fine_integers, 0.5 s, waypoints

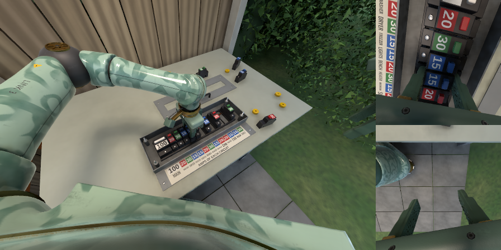R 391 -400 212, 0 0 -100, 80 -60 0, 66. L 406 48 52, -1 0 -100, 76 64 0, 43. Base. Head 9 56. Camera 141 11 491, 55 9 -83, 15 -99 0
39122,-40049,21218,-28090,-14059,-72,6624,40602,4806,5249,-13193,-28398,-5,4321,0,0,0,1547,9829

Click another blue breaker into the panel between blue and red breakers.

39076,-40050,21260,-28092,-14058,-80,6624,40656,4774,5403,-13189,-28395,-3,6621,-2,7,-1,1521,9824
